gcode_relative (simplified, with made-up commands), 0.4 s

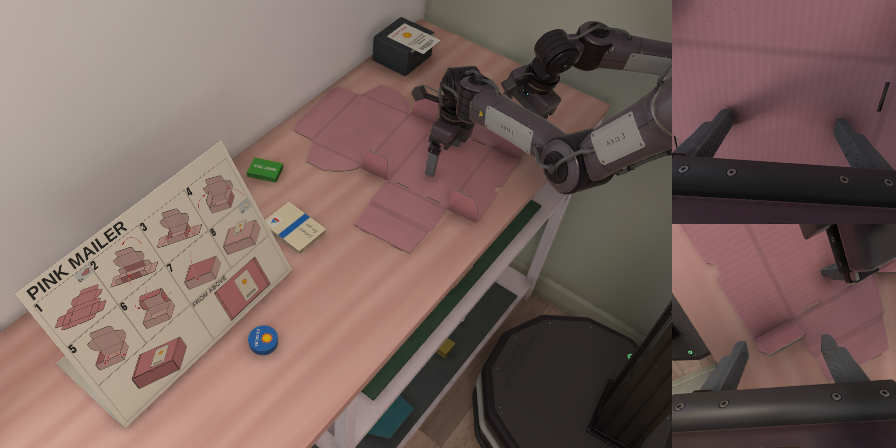R 396 -110 99, 20 0 -98, 91 -37 19, 77. L 508 -14 16, 6 2 -100, -1 -100 -2, 109. Base. Camera 109 1020 1076, 36 -53 -77, -83 -56 0

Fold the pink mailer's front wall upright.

T1 G91 G1 X-1.8 Y-6.1 Z-14.3 A-2.6 B2.7 C17.7 S77.4
T2 G91 G1 X0.0 Y-0.4 Z-2.6 A0.0 B-0.2 C0.3 S109.9
M100 (base) -0.1 0.3 0.0
